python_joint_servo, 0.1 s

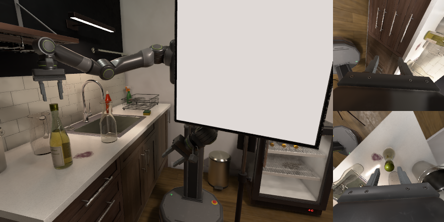R joints 58 46 46 31 -112 104, 624 -540 1237, 0 0 -100, 85 -52 0, 50. L joints 34 -7 53 43 -86 17, 548 -37 971, -14 -71 -69, 20 -70 68, 55. Torso joints 936. Camera 1213 131 1359, -94 -26 -24, -26 96 -1
right.servo_j([1.015, 0.803, 0.809, 0.547, -1.963, 1.813])
right.gripper.move(0.050)
left.servo_j([0.598, -0.123, 0.923, 0.750, -1.504, 0.292])
left.gripper.move(0.055)
torso.move(0.936)

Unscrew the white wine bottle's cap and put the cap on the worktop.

right.servo_j([1.002, 0.802, 0.815, 0.550, -1.946, 1.815])
right.gripper.move(0.045)
left.servo_j([0.598, -0.123, 0.922, 0.751, -1.504, 0.292])
